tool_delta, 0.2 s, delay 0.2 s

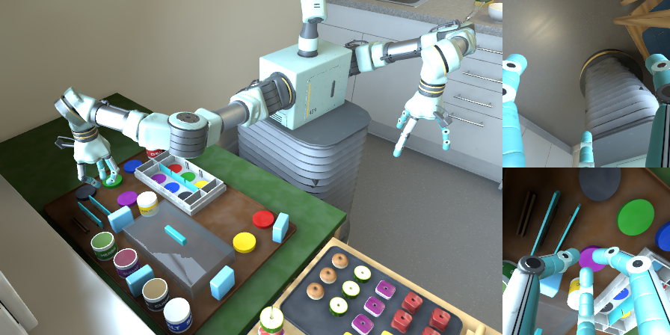R -434 674 780, 0 100 1, 65 0 76, 18, tips 0 -17 147, 15 9 146, -14 9 146. L 443 601 842, 0 100 0, -77 0 -64, 142, tips 0 82 147, 71 -41 147, -71 -41 147. Base. Camera 1547, -1 63 77, 100 2 0

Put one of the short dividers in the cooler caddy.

R518465509500499501501t500499500i500500500m500500500 L500500500500500500500 B500500500
